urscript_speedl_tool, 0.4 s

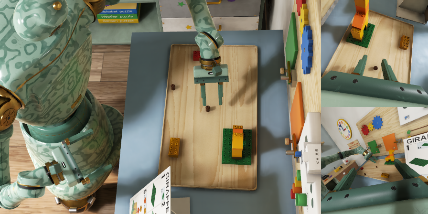R -313 1377 638, 87 7 49, 48 17 -86, 110. L 22 1553 881, 1 78 -63, -100 1 0, 42. Base. Camera 2356, -8 87 49, 100 10 0

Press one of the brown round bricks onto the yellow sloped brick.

speedl(in_tool([0.000, 0.000, 0.000, 0.00, 0.00, 0.00]), a=5) # right
rq_move(0) # right
speedl(in_tool([-0.070, 0.023, 0.004, 0.03, 0.00, -0.03]), a=5) # left
rq_move(159) # left
set_base([0.000, 0.000, 0.000])
